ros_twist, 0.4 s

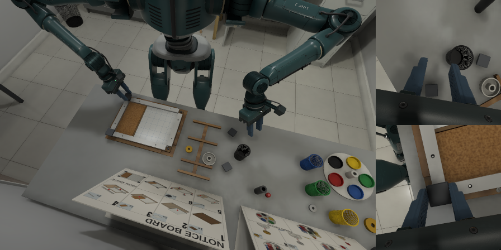R 230 -243 53, 7 36 -93, 98 -18 0, 33. L 414 335 152, 32 27 -91, 64 -77 0, 34. Base. Camera 732 98 775, -45 -3 -89, -9 100 1

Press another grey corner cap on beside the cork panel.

right_twist: {linear: {x: 0.005, y: 0.005, z: -0.010}, angular: {x: 0.00, y: 0.00, z: 0.00}}
right_gripper: {position: 0.000}
left_twist: {linear: {x: 0.000, y: 0.000, z: 0.000}, angular: {x: 0.00, y: 0.00, z: 0.00}}
left_gripper: {position: 0.034}
cmd_vel: {linear: {x: 0.000, y: 0.000}, angular: {z: 0.000}}
